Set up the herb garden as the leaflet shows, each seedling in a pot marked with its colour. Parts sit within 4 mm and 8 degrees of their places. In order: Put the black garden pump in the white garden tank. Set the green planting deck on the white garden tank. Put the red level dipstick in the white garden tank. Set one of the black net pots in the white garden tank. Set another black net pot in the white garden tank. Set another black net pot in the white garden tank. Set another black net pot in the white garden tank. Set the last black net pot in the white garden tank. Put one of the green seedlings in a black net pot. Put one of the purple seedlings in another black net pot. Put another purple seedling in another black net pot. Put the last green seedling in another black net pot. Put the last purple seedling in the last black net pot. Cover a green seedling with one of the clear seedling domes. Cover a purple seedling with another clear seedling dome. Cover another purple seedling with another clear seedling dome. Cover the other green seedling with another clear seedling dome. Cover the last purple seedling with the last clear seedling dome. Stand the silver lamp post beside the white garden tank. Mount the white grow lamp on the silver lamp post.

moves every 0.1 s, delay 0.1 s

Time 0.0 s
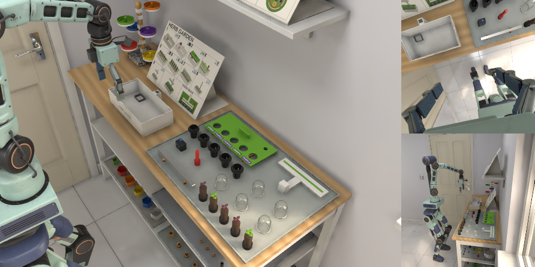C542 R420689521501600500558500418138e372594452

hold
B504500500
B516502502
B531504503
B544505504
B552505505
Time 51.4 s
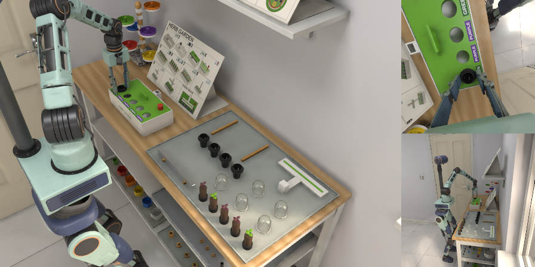C542 R408739599500600500420500440046e384621530

hold
hold
R501489499
R504478497
R516476487
R530481476500500500503
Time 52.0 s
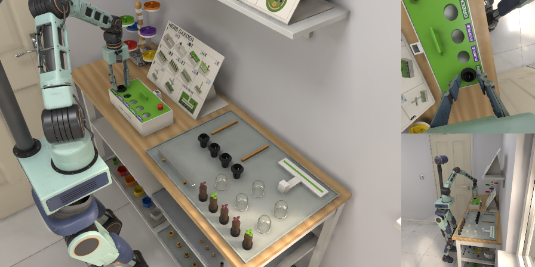C542 R411732596500600500420500440046e385617526

R539487470
R541492468
R541496467
R541498467
R542499467
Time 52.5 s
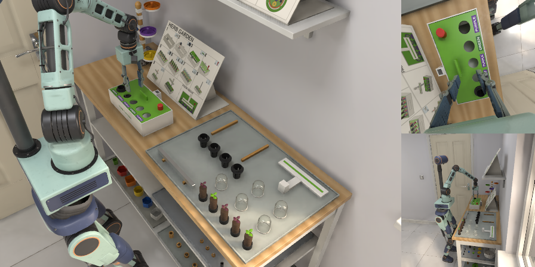C542 R431728581499600501420500440049e395609517

R541500468499500500503
R541501467
R541501468
R541502467
R541502467
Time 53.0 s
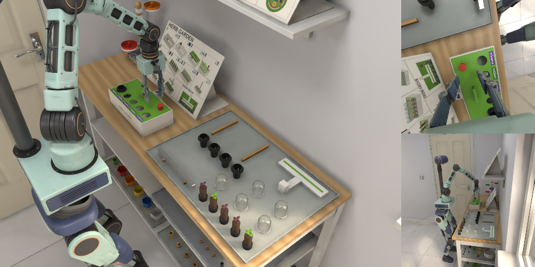C542 R454728563499600500420500440052e406606513

R540503467
R541504468e518503499
R542505468e519505500
R541505468e522505499
R540505467e524506499
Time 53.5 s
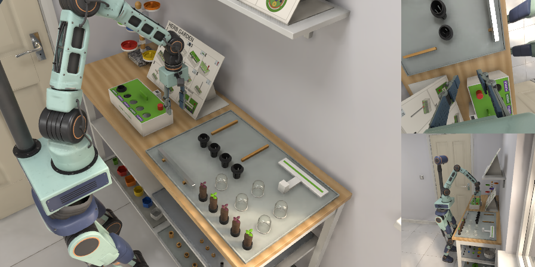C542 R479730543499600500420499440052e417608511

R540507468500500499500
R539508470
R536509472
R527508479
R518506486
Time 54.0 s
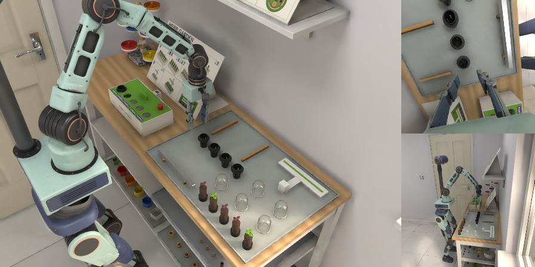C542 R498734529499600500420500440052e431613511

R509503493
hold
hold
hold
R499510499
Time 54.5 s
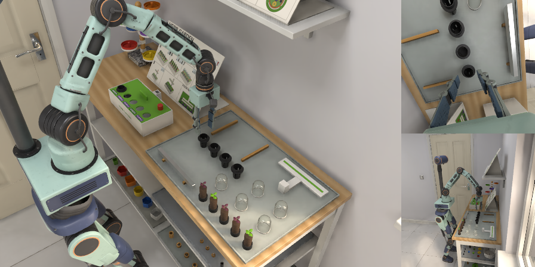C542 R501736526500600500420500440052e433614511

R499520499
R500522499
R500518500
R500513500
R500508500
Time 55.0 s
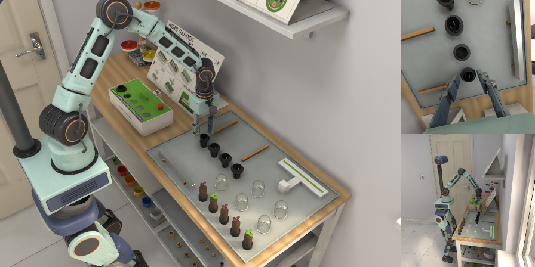C542 R501745526500600500420500440052e437618513

hold
R500501500
R500500500500500500481
hold
hold
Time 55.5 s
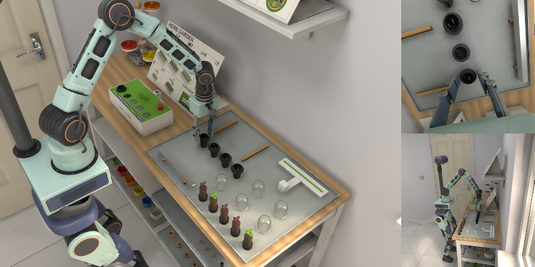C542 R501746526500600500420500440046e437618513

hold
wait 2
R500501500500500500497
hold
hold
R497489502
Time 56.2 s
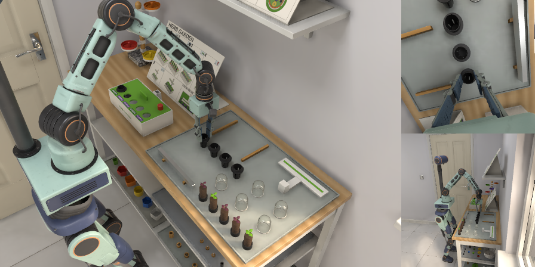C542 R501746526500600500420500440035e437618513

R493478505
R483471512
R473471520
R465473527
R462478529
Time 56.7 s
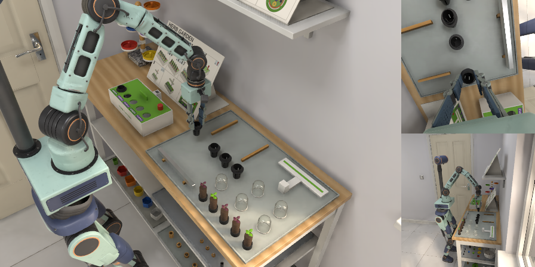C542 R490732534500600500420501440035e424610510

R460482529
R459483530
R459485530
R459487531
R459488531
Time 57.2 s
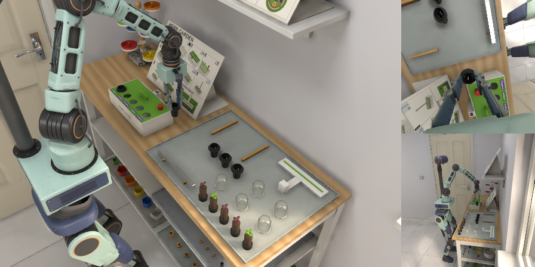C542 R465722552501600500420500440034e409604507

R458489531
R458491532
R458493532
R458495532e481502506
R458496531
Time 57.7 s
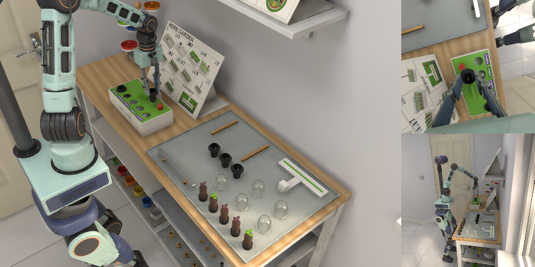C542 R444718568500600500420500440034e398603508

R457499531
R458501531
R459506530
R463509528
R472511521
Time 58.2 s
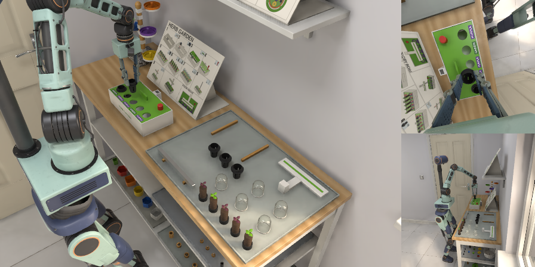C542 R420720585500600500420500440034e390607514

R483510513
R492506506
R498502502
hold
hold
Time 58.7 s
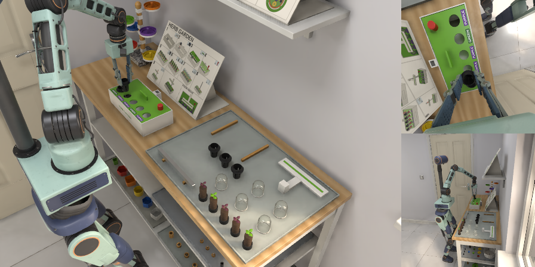C542 R416723587500600500420500440034e388609517

hold
R502507498
R503513497
R503515497
R501515499
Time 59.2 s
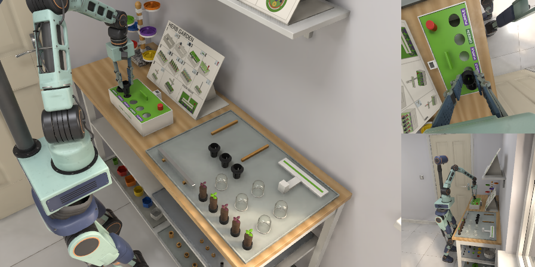C542 R417728586500600500420500440034e389610519

R500518500
R500521500
R500520500
R500516499
R500511499
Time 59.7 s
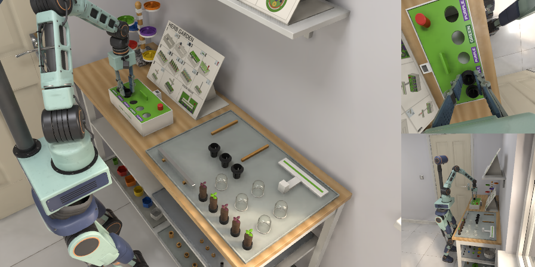C542 R417738586500600500420500440034e389614523

R500507500500500500512
hold
hold
hold
hold
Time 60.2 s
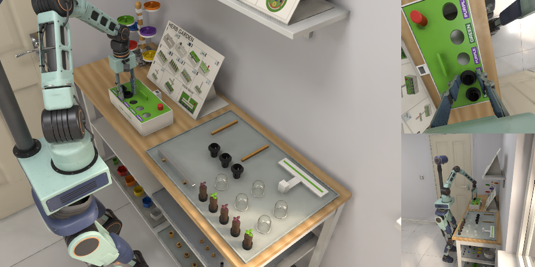C542 R417739586500600500420500440046e389615524

hold
R500488500
R502476498
R514473489
R528477478500500500503
R537484471
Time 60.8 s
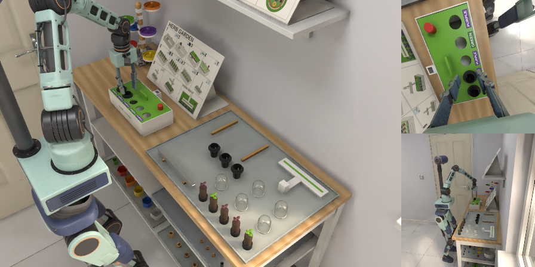C542 R426728580500600501420500440049e391609517

R541492467
R542497466
R542499466
R542500466
R542500466
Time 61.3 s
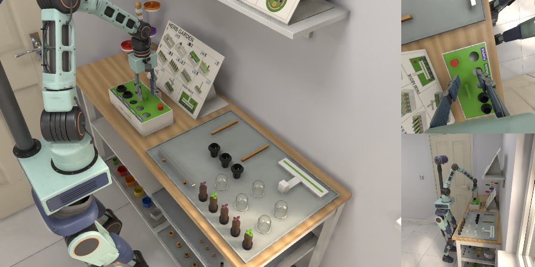C542 R449726562500600500420500440049e401604510

R542501466500500500503e515499496
R541503467e515501498
R542504466
R543504466
R543504466
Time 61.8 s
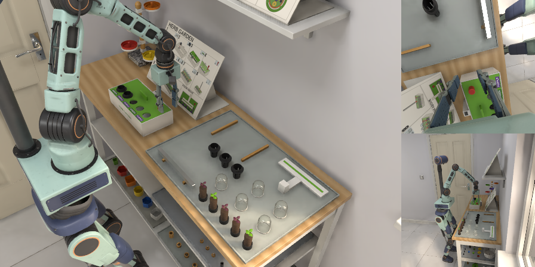C542 R470728545499600501420500440052e412605508

R542504466
R542505467
R542506467
R542507466
R541508466
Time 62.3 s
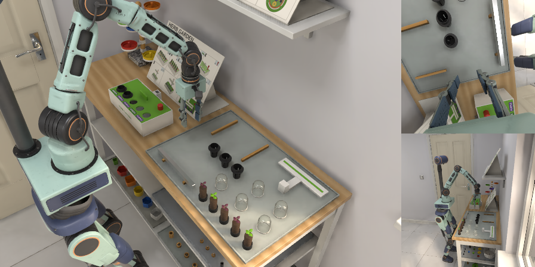C542 R493731527499600500420500440052e426609507

R539509468
R537509471
R528508478
R519507485
R509504493
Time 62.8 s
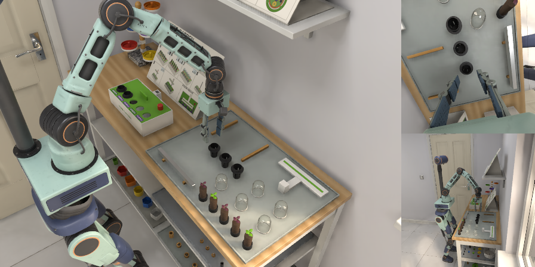C542 R511736513499600500420500440052e440615506

hold
hold
hold
R500510499
R500519499
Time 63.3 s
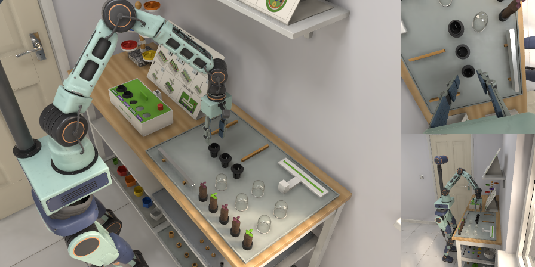C542 R511739512499600500420500440052e441616506

R500522500
R500518500500500499500
R500512500
R499507500
R500504500
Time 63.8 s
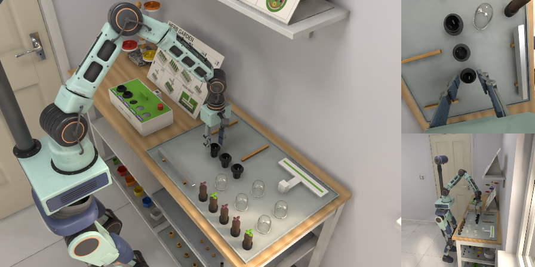C542 R511746512500600500420500440052e445620508

hold
R500500500
R499499500500500500480
hold
R500500500
hold
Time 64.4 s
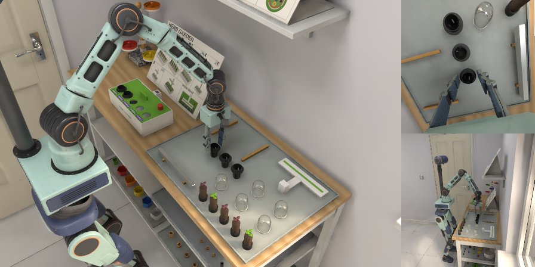C542 R511746512500600500420500440052e445620508

hold
hold
hold
hold
hold
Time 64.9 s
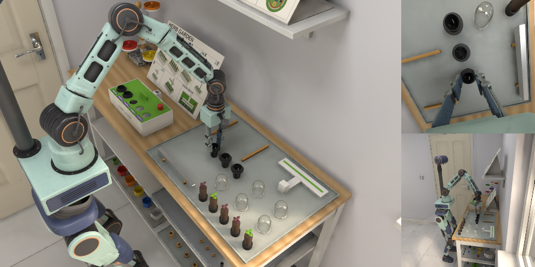C542 R511746512500600500420500440035e445620508

hold
R498489502
R493477505
R481471514
R470473523
R463477530
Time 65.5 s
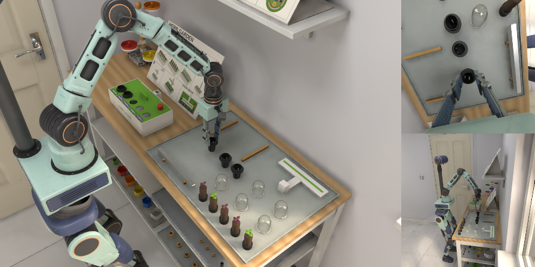C542 R504735518501600500420501440035e434612507

R460481531
R459484531
R458486532500501501500
R458487532
R458488532
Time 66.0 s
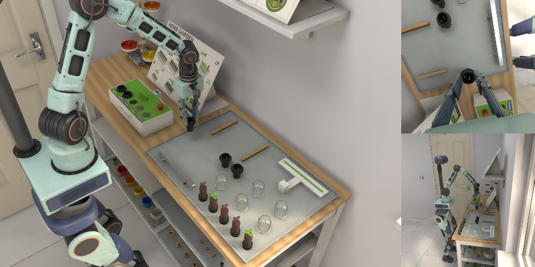C542 R483727533501600500420501440035e416604505

R458490532
R457491532e476495500
R457491533e477497500
R457492533
R458493532
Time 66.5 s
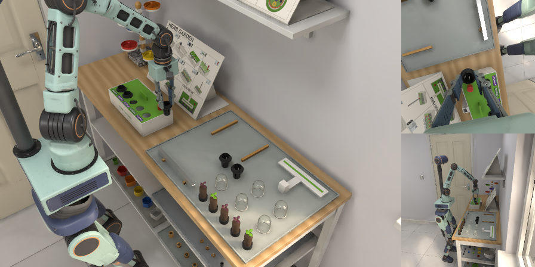C542 R457721553501600500420501440035e403602504

R457494532
R457496533
R457497533
R459500531
R462503528
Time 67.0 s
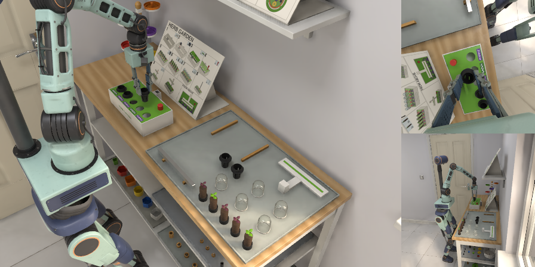C542 R435719569500600500420500441035e395603506

R474508520
R486512511
R495509504
hold
hold
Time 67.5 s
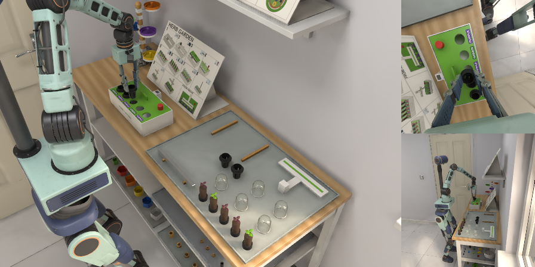C542 R425723576500600500420500441035e392605511

hold
R500507500
R500513500
R500515500
R500515500
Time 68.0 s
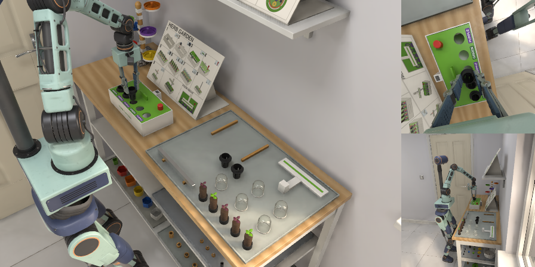C542 R425727576500600500420500440035e392606513

R501518500
R501521500
R500520500
R500516500
R500510499
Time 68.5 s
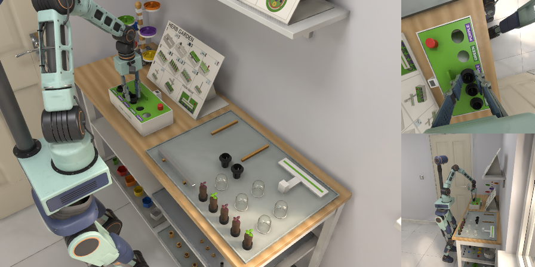C542 R425737576500600500420500440035e393610519

R500506500500500500511
hold
hold
hold
hold
